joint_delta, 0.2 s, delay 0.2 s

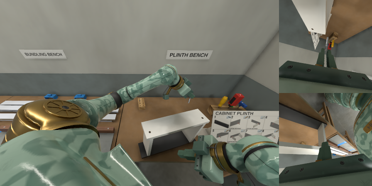R joints 67 27 -76 123 102 -82 10, 295 41 291, -14 56 -82, -97 -24 0, 0. L joints 48 35 -33 108 78 -85 35, 560 142 366, 61 -49 -63, 60 80 -5, 9. Torso joints 464. Base. Head 46 39. Camera 90 62 693, 54 56 -63, 72 -70 0

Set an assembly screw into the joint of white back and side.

L546388421453470470482491 B500500500
